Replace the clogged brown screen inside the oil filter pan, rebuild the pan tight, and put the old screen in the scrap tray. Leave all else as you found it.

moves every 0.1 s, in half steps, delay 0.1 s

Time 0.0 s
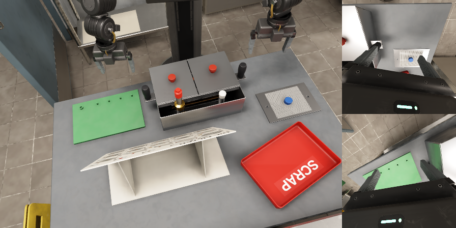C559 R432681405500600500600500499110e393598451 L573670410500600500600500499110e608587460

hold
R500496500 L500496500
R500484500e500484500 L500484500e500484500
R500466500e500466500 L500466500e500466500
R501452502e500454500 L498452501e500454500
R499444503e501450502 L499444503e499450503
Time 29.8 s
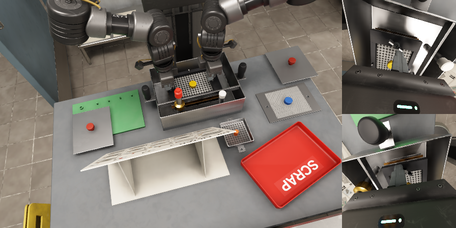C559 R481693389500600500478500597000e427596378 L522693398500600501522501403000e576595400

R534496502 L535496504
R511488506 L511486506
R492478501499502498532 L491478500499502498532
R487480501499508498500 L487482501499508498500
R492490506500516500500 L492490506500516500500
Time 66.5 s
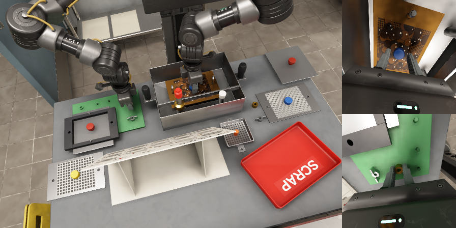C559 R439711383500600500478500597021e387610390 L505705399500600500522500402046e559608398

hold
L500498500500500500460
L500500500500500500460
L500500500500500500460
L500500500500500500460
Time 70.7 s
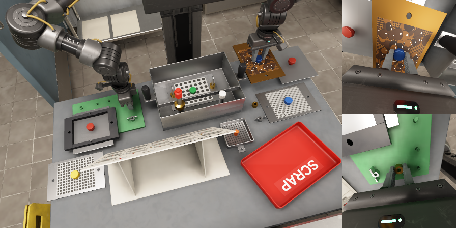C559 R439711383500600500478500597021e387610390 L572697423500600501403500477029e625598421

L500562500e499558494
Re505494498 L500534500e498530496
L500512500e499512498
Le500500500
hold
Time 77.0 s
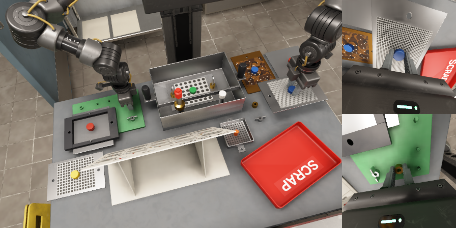C559 R439711383500600500478500597021e388609390 L595691382499600500523500403029e630598426

L425420514e456428485
L410436514e446436478
L401450519e444456473
L393466520e436470465
L393478520e433480462
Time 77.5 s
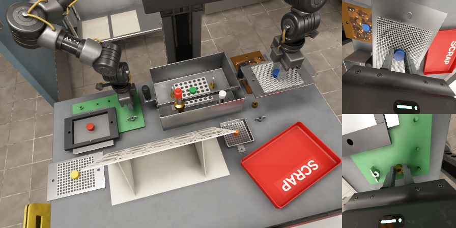C559 R439711383501600500478500597021e388609390 L575672386500600500523500403029e620582422

L388488520e425488459
L388496520e419496457
L389502522e416498459
L391506521e413500463
L389512522e405506464
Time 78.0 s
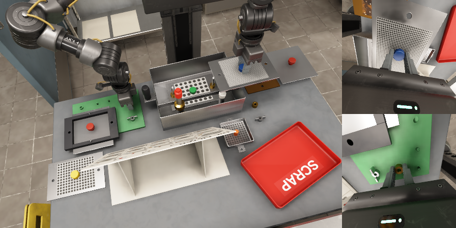C559 R439711383501600500478500597021e388609390 L546669391500600500523500403029e599579411

L391516521500502500500e402512468
L393522520e402518472
L397534520e403528476
L407550518e407540478
L421562514e419548482
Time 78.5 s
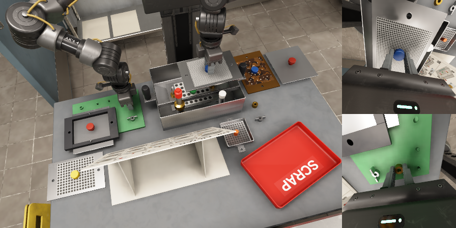C559 R439711383501600500478500597021e388609390 L517675396500600500523500403029e573583403

L449560510e448548486
L475552507e474542490
L495530502e491522495
Le497506499
hold
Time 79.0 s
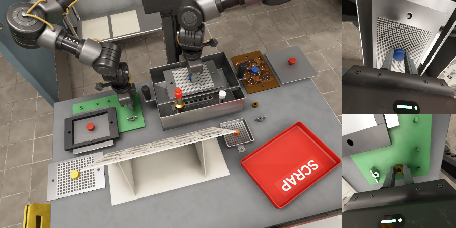C559 R439711383500600500478500597021e388609390 L505690399500600500522500403029e560594400

hold
L500500500
L500504500
L500510500
L500516500
L500518500
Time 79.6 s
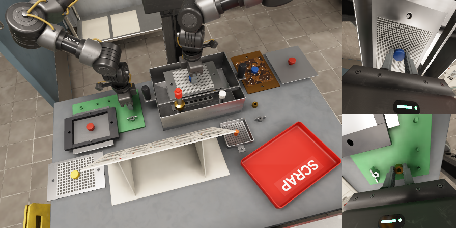C559 R439711383500600500478500597021e388609390 L505691399500600500522500403029e560595399

L500520500
L500522500
L501528502
L501538502
L501558502
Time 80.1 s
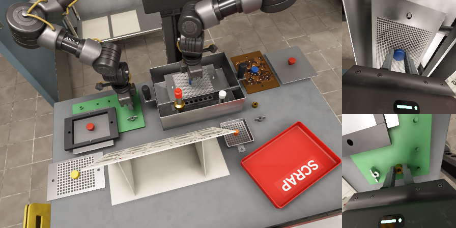C559 R439711383501600500478500597021e388609390 L505696398500600500522500403029e559599399

L499552498e494536496
L499526498e493514499
hold
L501500502500500500500
hold
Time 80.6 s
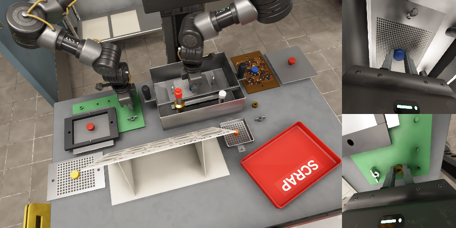C559 R439711383501600500478500597021e388609389 L505706398500600500522500403029e557606398

hold
hold
L500496500
L500484500
L500470500
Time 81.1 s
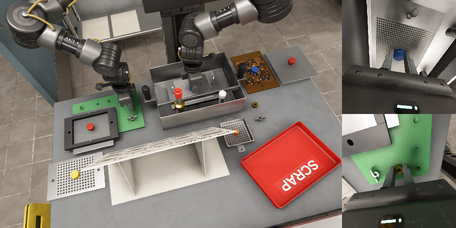C559 R439711383501600500478500597021e388609389 L505706399500600500522500403029e558606398

L500462500501500497500
L500460500
L498460501
L500460500
L500462500501500497500
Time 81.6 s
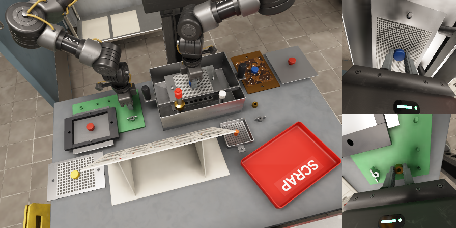C559 R439711383501600500478500597021e388609389 L505697398501600501522500403029e558600399

L502466499
L500478500
hold
hold
hold
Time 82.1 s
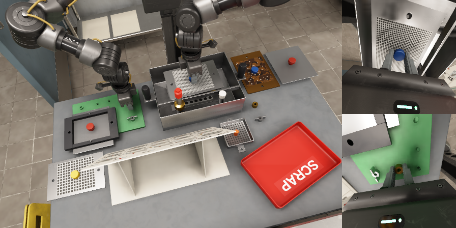C559 R439711383501600500478500597021e388609389 L505690398502600501522500403029e558595399

hold
hold
L499498503
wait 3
L500502500
L501506502
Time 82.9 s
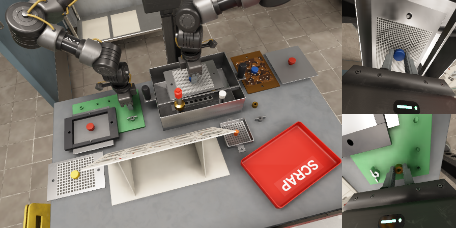C559 R439711383501600500478500597021e388609389 L505691399502600501522500403029e558595399

L501510502
L500514500e494506501
L498518501e496506500
L500518500
L500522500
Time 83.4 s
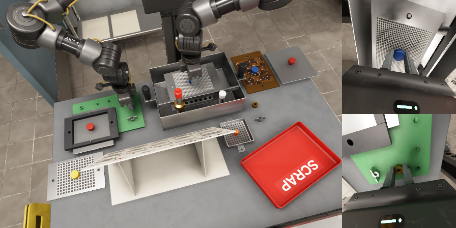C559 R439711383501600500478500597021e388609390 L505695399502600501522500403029e557597399

L501526502
L501536502
L500542500
L500536500
L501522502
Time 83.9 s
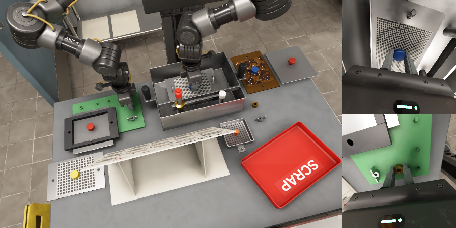C559 R439711383501600500478500597021e388609390 L505704399502600501522501403029e556604398

L501510502
hold
hold
L500492500
L500480500
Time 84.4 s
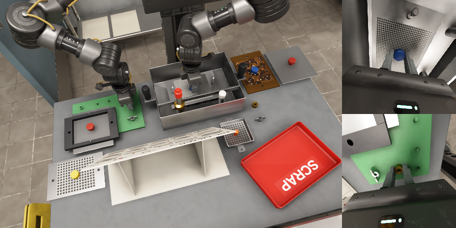C559 R439711383501600500478500597021e388609390 L505706399502600501522500403029e556607398

L500470500
L501466502499500498500
L501466502
L499464498501500497500
L499466498
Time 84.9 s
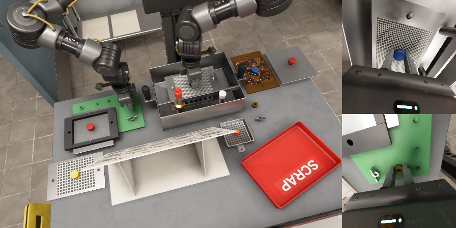C559 R439711383501600500478500597021e388609390 L505698399503600501522500403029e556602399

L500468500e498470505
L500468500
L500472500
L501482502
hold
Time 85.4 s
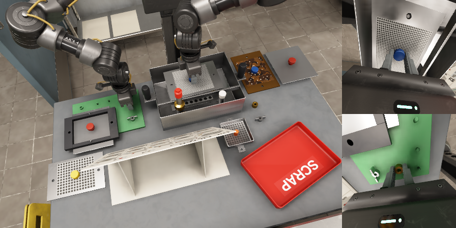C559 R439711383501600500478500597021e388609390 L505691399504600501522500403029e556595400

hold
hold
L499500498499500498500
L499504498
L499512498
L500520500
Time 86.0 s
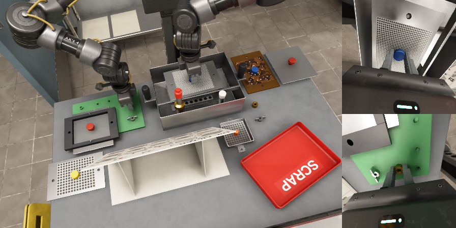C559 R439711383501600500478500597021e388609390 L505692398505600501522500403029e556595400

L501522502
L501526502
L500538500
L500550500
L500544500
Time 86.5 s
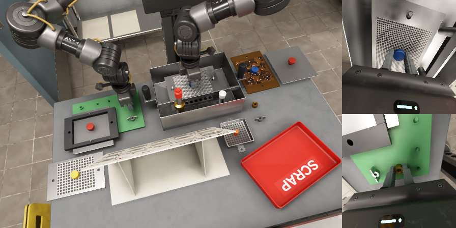C559 R439711383501600500478500597021e388609390 L505700398505600501522500403029e555601399

L500532500
L500514500
hold
hold
L501502502500500500517
hold
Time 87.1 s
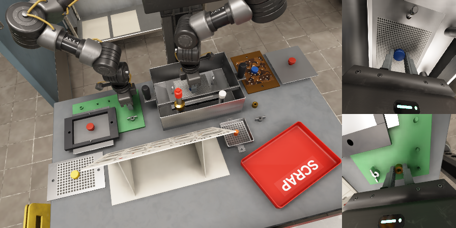C559 R439711383501600500478500597021e388609390 L505706398505600501522500403029e554607398

hold
hold
hold
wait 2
L500502500
hold
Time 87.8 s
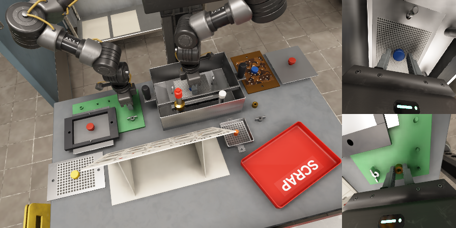C559 R439711383501600500478500597021e388609390 L505706398505600501522499403046e554607398

hold
L500490500
L500468500
L510442498e515450504
L527420492e532432508
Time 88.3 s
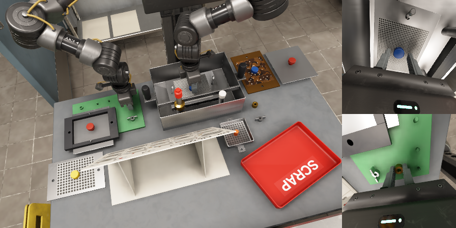C559 R439711383501600500478500597021e388609390 L505702398505600501522500403046e554604398

L550416484501500502490e561430510
L573432476
L588450471501500502500
L598466469
L600482468501500502500
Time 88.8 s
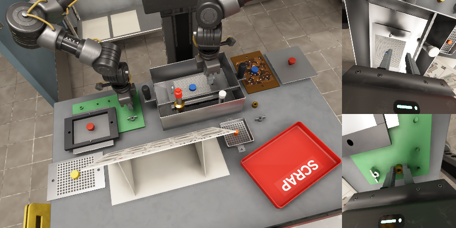C559 R439711383500600500478500597021e388609390 L522684393503600501522500403036e572589401

L603490466499500503500
L603498466e590494525
L603506466501500502500e582498526
L600518468501500502500
L596534470
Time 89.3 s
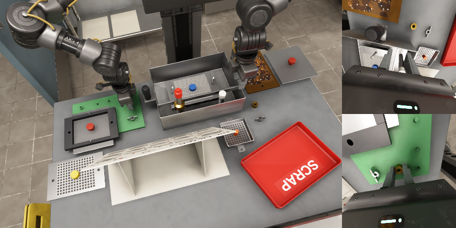C559 R439711383501600500478500597021e388609390 L549683384501600501522501403036e596587407

L581556474498500501500
L559578480
L534584489
L514570496e501542493
L502544499
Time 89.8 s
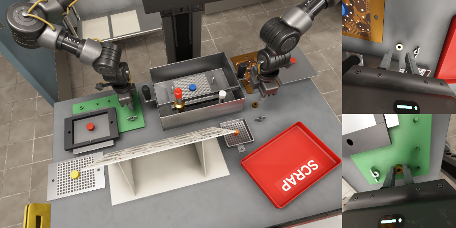C559 R439711383500600500478500597021e388609390 L566701379500600501522501402036e609599409

L498518501
hold
hold
L500500500
L500510500
L498530501
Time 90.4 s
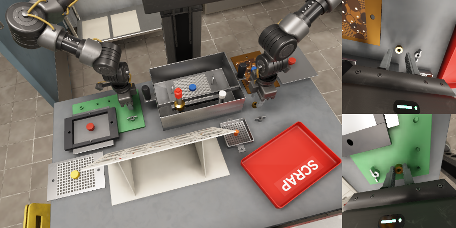C559 R439711383501600500478500597021e388609390 L566704379500600500522500402036e608602409

L498540501
L500540500
L502528499
L500512500
hold
